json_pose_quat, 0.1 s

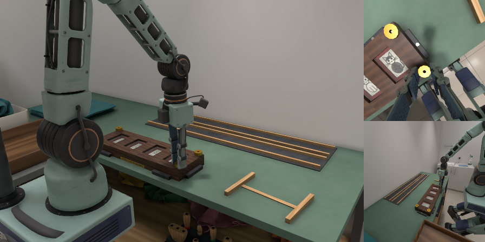R 344 -44 65, 1 -1 -100, -39 -92 0, 25. Base. Camera -336 -601 512, 73 58 -35, 61 -79 -3
{"arm": {"position": [0.344, -0.044, 0.065], "rotation": [0.001, 0.980, -0.200, 0.007], "gripper": 0.025}, "base": [0.000, 0.000, 0.000]}

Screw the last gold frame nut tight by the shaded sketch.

{"arm": {"position": [0.344, -0.043, 0.065], "rotation": [-0.003, 0.906, -0.423, 0.003], "gripper": 0.019}}
